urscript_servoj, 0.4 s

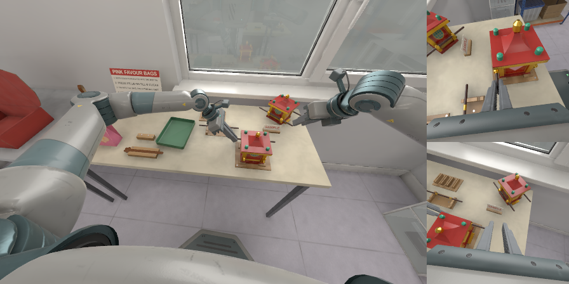R joints 71 57 -59 129 -117 88 53, 604 -266 181, 53 12 -84, 21 -98 0, 25. L joints 78 33 -90 102 -87 50 -24, 598 -19 48, 2 -61 -79, -100 -4 0, 7. Torso joints 600. Base. Camera 131 11 570, 63 10 -77, 15 -99 0
servoj([1.2350, 0.9950, -1.0298, 2.2505, -2.0334, 1.5432, 0.9283]) # right
rq_move(205) # right
servoj([1.3569, 0.5683, -1.5656, 1.7738, -1.5186, 0.8766, -0.4180]) # left
rq_move(242) # left
set_torso([0.600])
set_base([0.000, 0.000, 0.0000])

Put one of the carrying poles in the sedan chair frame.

servoj([1.3570, 0.5687, -1.5659, 1.7756, -1.5194, 0.8770, -0.4160]) # left
rq_move(216) # left
set_base([0.000, 0.000, -0.0005])
